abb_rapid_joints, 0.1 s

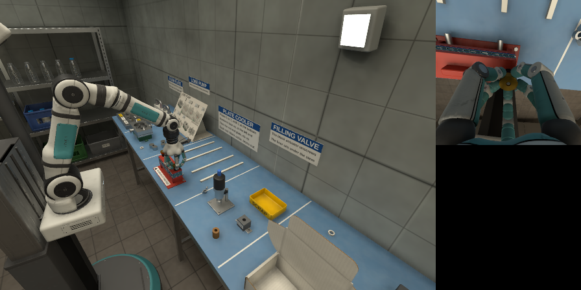R joints -11 15 113 0 52 140, 524 95 115, 0 0 -100, -62 -78 0, 25, tips 0 -20 146, 20 -6 145, 12 16 145, -13 16 146, -20 -6 145. Torso joints 644. Base. Camera 323 -829 786, 38 77 -51, 90 -44 0
MoveAbsJ [-11.5,14.7,112.8,0.0,52.4,139.8], vmax, fine, tool0;
g_MoveTo 24.6;
Set_thumb [0.0,-19.9,145.7];
Set_index [20.0,-6.4,145.1];
Set_middle [11.7,16.5,145.4];
Set_ring [-13.0,16.3,145.7];
Set_little [-19.5,-6.2,145.1];
Set_torso [644.4];
Set_base [0.0,0.0,0.0];

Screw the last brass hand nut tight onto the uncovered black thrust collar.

MoveAbsJ [-11.5,14.7,112.7,0.0,52.6,164.3], vmax, fine, tool0;
g_MoveTo 23.3;
Set_thumb [0.0,-20.9,145.7];
Set_index [21.0,-6.4,145.1];
Set_middle [12.7,16.5,145.4];
Set_ring [-13.0,17.3,145.7];
Set_little [-20.5,-6.2,145.1];
Set_base [-0.1,0.0,0.0];
